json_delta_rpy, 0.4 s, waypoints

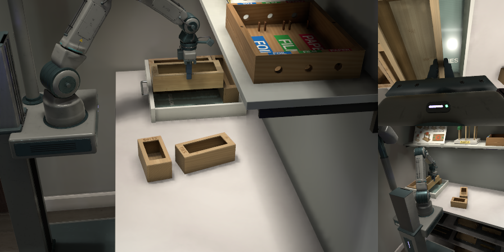R 549 189 152, 0 0 -100, 0 -100 0, 14. Base. Camera 311 -1648 1081, 11 84 -54, 99 -13 0

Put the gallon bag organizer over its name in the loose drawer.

{"arm": {"position": {"x": 3.7, "y": -0.4, "z": -28.9}, "rotation": {"roll": 0.3, "pitch": 0.0, "yaw": 0.0}, "grip": 0.00}}
